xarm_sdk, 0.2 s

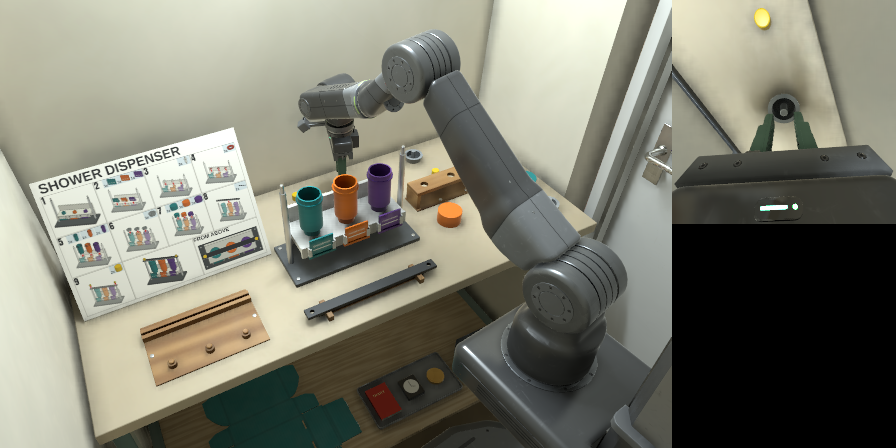R 731 7 62, 0 0 -100, 90 -43 0, 26. Base. Camera -230 614 907, 63 -39 -67, -54 -84 -3
arm.set_servo_cartesian([730.6, 7.0, 62.1, 179.8, 0.2, 64.7])
arm.set_gripper_position(204)
base.move(0.0, 0.0, 0.0)

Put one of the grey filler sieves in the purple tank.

arm.set_servo_cartesian([730.4, 7.4, 49.3, 179.8, 0.2, 64.7])
base.move(-0.1, -0.2, 0.0)
